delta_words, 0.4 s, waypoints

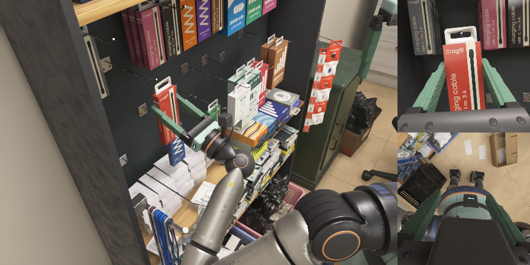R 355 326 557, 0 100 0, 99 0 11, 80. L -101 432 621, -73 -35 58, 62 0 78, 59. Camera 930, -3 65 76, 100 5 0

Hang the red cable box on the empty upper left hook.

R right 0 L left 14 up 8 away 12 close 3
